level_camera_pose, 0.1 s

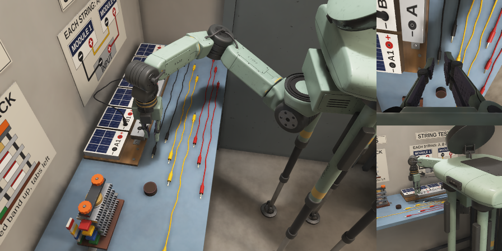R -125 713 622, 0 100 4, 100 0 -5, 20. Camera 806, 0 74 68, 100 1 0
R469678405500600504600500495020

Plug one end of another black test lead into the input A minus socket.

R469686405500600500599500488020
